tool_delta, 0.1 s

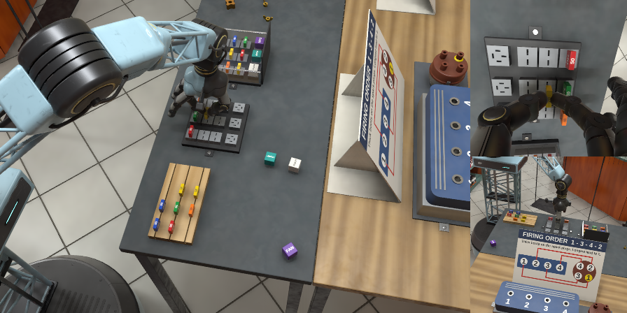R -138 1099 824, -9 100 2, -98 -10 19, 2, tips 0 -13 175, 30 94 177, 0 12 177, -30 100 174. Camera 1177, -5 85 52, 100 5 0

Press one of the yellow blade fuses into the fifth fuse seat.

R500500501500500500498t500520489i500500500m500469483r500500500
